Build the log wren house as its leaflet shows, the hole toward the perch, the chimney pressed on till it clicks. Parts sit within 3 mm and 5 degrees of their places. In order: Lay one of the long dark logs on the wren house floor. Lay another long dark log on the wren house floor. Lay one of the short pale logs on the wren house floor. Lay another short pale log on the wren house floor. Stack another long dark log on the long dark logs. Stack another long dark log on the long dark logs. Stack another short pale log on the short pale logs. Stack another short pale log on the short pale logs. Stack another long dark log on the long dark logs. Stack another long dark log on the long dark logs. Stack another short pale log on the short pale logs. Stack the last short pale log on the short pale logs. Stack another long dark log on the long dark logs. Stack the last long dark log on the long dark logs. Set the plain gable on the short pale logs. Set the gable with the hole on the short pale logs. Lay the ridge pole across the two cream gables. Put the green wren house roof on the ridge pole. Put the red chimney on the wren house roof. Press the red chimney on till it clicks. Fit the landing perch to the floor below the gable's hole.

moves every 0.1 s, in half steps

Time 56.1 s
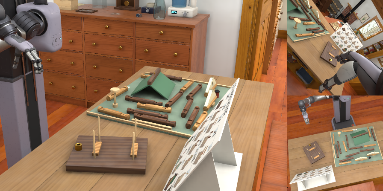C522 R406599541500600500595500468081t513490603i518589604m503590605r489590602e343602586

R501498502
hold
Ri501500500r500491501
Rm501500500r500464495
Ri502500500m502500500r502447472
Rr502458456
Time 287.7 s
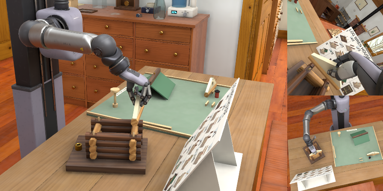C522 R498615508502600499600498494008t514529605i520549606m505549605r491536547e411572548

R485534489
R496522498
hold
R500502503
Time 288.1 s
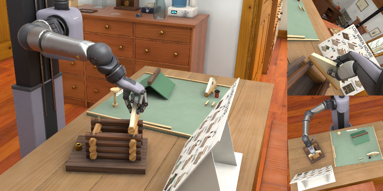C522 R496620507502600499600498495008t514529605i520549606m505549605r491536547e411574548

hold
hold
R500500503503496500500t500511497i500494498
R500500503507490499500
R500502503509488498500
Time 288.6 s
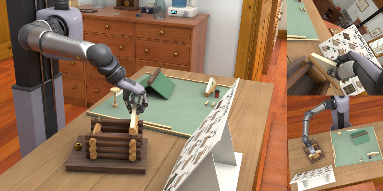C522 R496620507502600500600498497008t513529605i521549606m505549605r491536547e412575548

R501504502
R500508503503496500500
R498508501
R500508503
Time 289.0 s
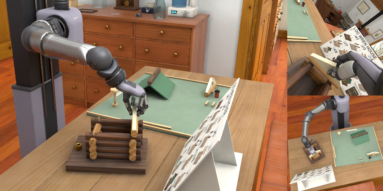C522 R496622507502600503600498501008t513528605i521549606m505549605r491536547e413576548

R500508503
R500506503
hold
hold
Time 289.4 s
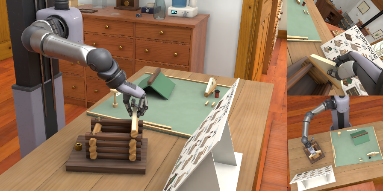C522 R496622507502600503600498501008t513528605i521549606m505548605r491536547e413576548

R497500500t500512496m499496498
R497498497
R497496497
R499492498
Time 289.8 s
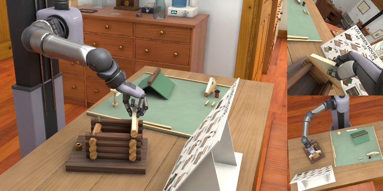C522 R496622507502600504600498501008t514529605i521549606m505549605r491536547e414576548

R499490498
R500486500
R500486503
R501486504
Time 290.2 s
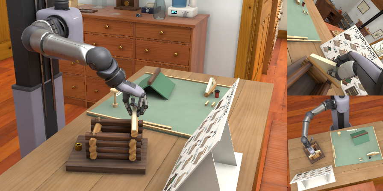C522 R496621506502600504600498501008t513529605i521549606m504549605r491536547e414575548

hold
hold
hold
hold
R500498503500504500500
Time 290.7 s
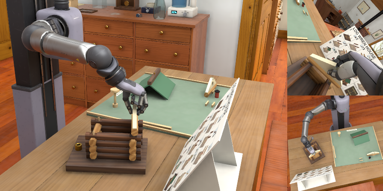C522 R496620506502600504600498501008t513529605i521549606m504549605r491536547e414575548

R498500504504512502500
R498502504504514502500
R498504504
R500506503t501510496i498494497
